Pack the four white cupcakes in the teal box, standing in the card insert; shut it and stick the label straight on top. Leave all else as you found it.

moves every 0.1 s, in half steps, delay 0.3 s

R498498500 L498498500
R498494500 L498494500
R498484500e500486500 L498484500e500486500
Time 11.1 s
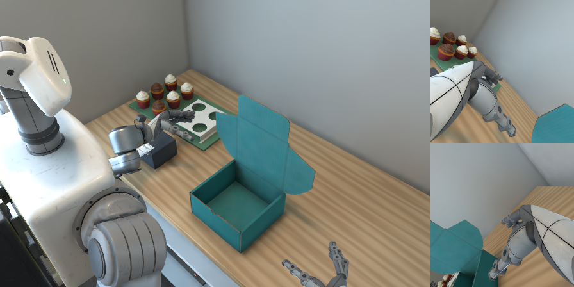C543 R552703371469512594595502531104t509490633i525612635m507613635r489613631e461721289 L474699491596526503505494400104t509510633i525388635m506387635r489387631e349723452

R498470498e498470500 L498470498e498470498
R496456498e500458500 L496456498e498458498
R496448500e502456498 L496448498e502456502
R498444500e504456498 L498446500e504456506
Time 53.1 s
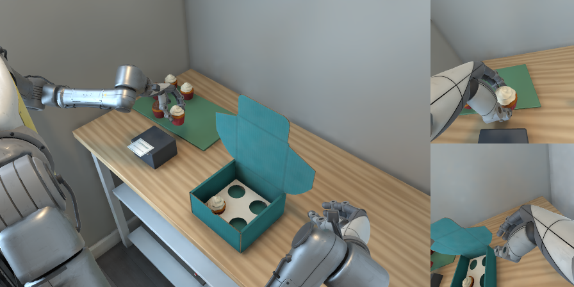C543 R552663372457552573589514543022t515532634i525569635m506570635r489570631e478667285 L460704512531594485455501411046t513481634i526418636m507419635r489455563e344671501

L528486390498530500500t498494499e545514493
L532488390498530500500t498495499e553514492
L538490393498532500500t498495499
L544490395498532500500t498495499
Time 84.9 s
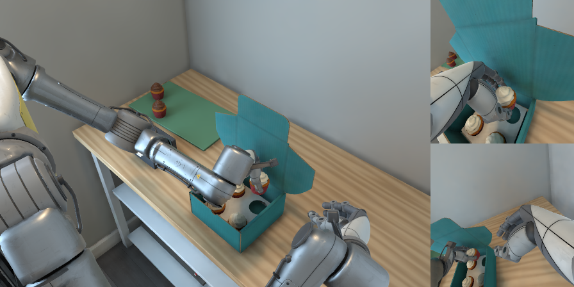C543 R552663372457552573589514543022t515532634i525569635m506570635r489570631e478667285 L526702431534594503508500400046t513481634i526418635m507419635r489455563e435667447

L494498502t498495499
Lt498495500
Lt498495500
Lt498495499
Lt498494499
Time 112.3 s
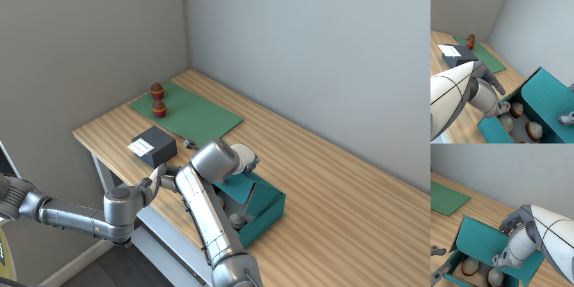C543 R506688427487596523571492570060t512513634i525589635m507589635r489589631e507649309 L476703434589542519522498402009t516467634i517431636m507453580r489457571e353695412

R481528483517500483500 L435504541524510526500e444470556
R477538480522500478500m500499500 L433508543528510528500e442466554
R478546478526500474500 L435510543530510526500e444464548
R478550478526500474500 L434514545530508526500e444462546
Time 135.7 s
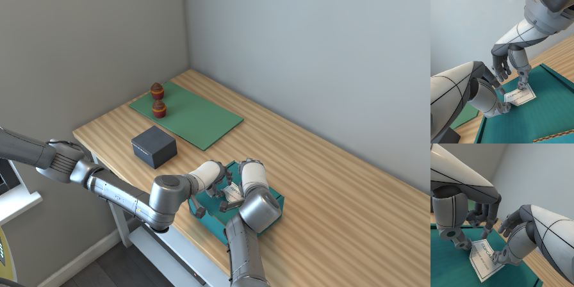C543 R515708435489586550511451586043t513520635i525579635m506578635r488579631e505654306 L501710432532590530443544431010t515469635i516432635m507453579r489456571e389680432

L502502504478500524500
Rt499492500 L502504504478500524500
L502502502482500521500
Rt499493500 L500500500489500511500
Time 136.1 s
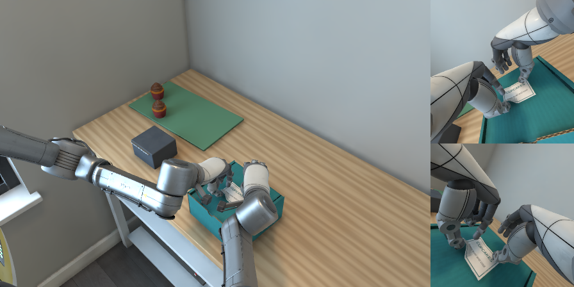C543 R518708434493585552518450585042t514521635i525579635m506578635r488579631e502659303 L501710432517597516437523425009t516468634i516432635m507453579r489456571e393678433

hold
R502506498t499493500
hold
Rt499493500 L498498500500500502500
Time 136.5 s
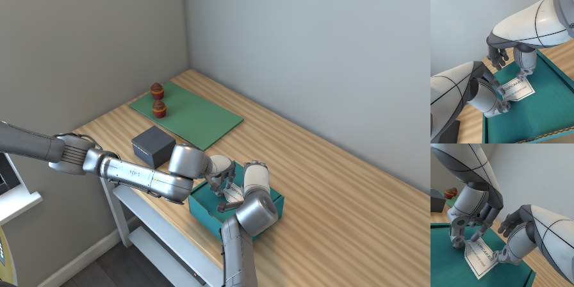C543 R518708434493585552518450585041t514521635i525579635m506578635r488579631e502659303 L501711432503600503435504424009t516467635i516432635m507453579r489456571e397675433

Rt499494501 L498500500495500508500
L500502500491500511500
L498500500489500511500
Rt499495500 L494498498489500511500
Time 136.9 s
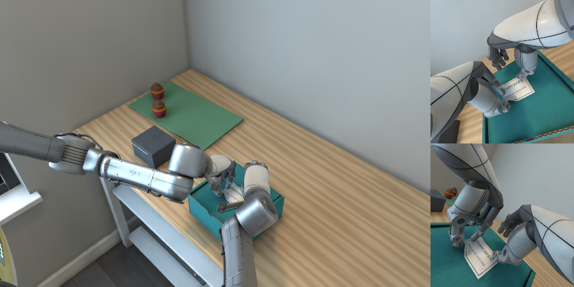C543 R518708434493585552518450585041t514521634i525579635m506578635r488579631e502659303 L500711432502600503435503424009t516467635i516432635m507453579r489456571e397675433

L494498498491500509500
L494498498493500508500
hold
Rt499495501
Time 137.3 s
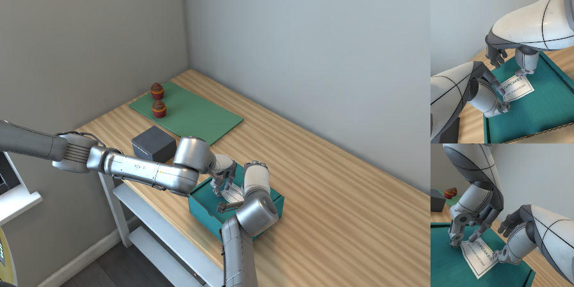C543 R518708434493585552518450585041t514522634i525579635m506578635r488579631e502659303 L500711431494600495436493424009t516467635i516432635m507453579r489456571e400674433

Rt499496501
hold
hold
hold
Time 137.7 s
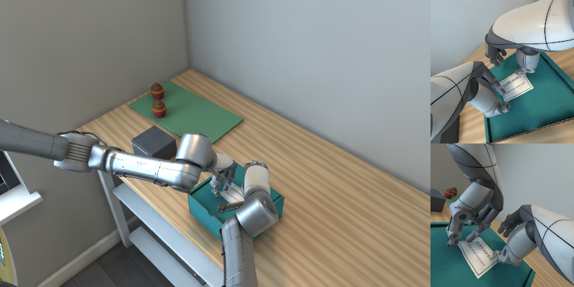C543 R518708434493585552518450585041t514522634i525579635m506578635r488579631e502659303 L499711431491599492436488424009t516467635i516432635m507453579r489456571e401674433

Rt499496500 L500500500
hold
hold
hold
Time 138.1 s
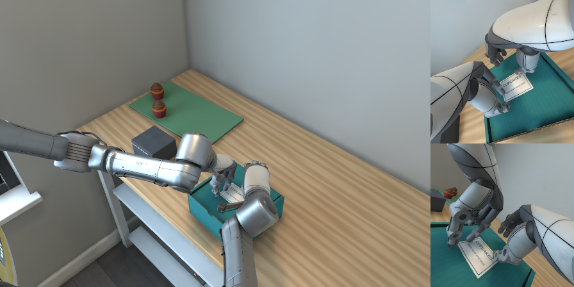C543 R518708434493585552518450585040t514522634i525579635m506578635r488579631e502659303 L499711431491599492436488424009t516467635i516432635m507453579r489456571e401674433

R491504507500496500500t499497501 L494492496t500502500i500497501
R483504517500492500500 L486482495500500498500t499505500i500493501
R474504524500490500500 L468468502507500492500t499508500i500491500e475502518
R470504526500488500500 L449460510511500487500t499508500i500492500
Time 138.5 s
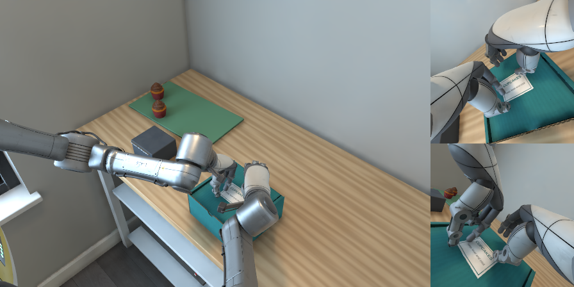C543 R518709434493585552518450585040t514522634i525579635m506578635r488579631e502659303 L499711431491599492436489424009t516467635i516432635m507453579r489456571e401674433

R468504528500486500500 L430460523517500481500
R468504528500486500500 L417462534522500478500i500498500
R470504528502488500500 L413464540524500474500
R468504526502488500500 L415466542526500474500e391504534
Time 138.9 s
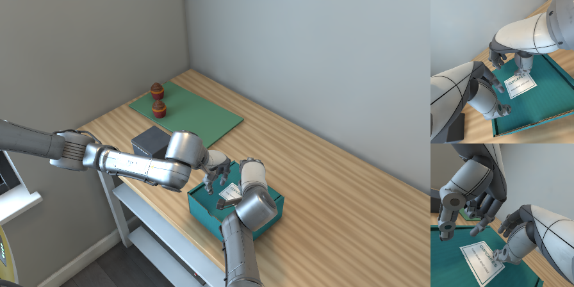C543 R514709438490586551513451586039t514523634i525579635m506578635r488579631e504656308 L494706431496600497435495424021t514475635i517423636m507453580r489456571e395675436

R467504510500486500500t499496500 L415466542526500474500e389496534
R468504494500486500500 L417468540524500474500e390492528
R482504479502490500500t499495500 L427472533522500476500e400490519
R496502470502492502500t499494500 L440476526520500479500
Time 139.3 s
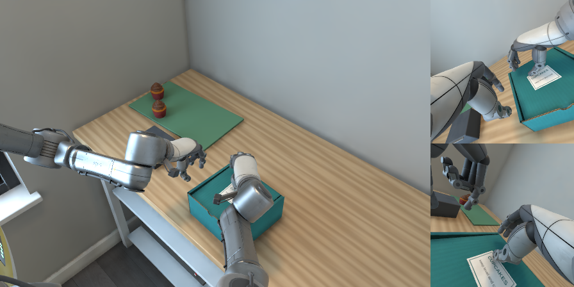C543 R508709443485586550504450587039t514523634i525579635m506578635r488579631e504652314 L477698440515598514437520425024t514477634i517421636m507453580r489456571e374677443

R513502465500494502500 L457482517515500487500
R522500468500494500500 L473488510509500493500
R528502468500496500500 L488496505504500496500
R528502470500496500500
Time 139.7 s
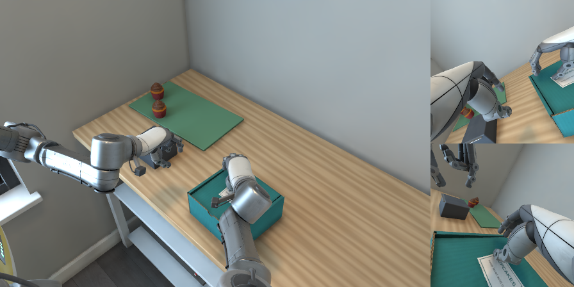C543 R504709441482585549497450587038t514524634i525579635m506578635r488579631e506649313 L463691448531591529442542430024t514477635i517421636m507453580r489456571e352675447

R528502468500496500500
R522500468500496500500
R507500466t499494501
R488502469
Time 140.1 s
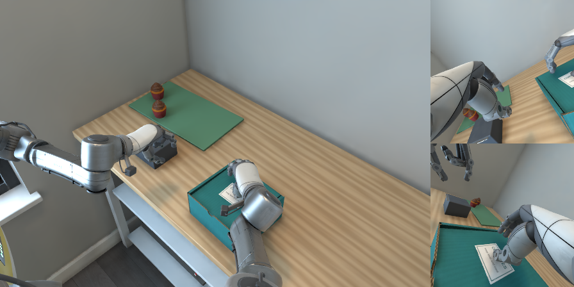C543 R509709435480585548494450586039t514524633i525579635m506578635r488579631e509646310 L459690450535588532444547432024t514477635i517421636m507453580r489456571e347675447

R473502484
R470502504t499495501
R467502518
R468504524
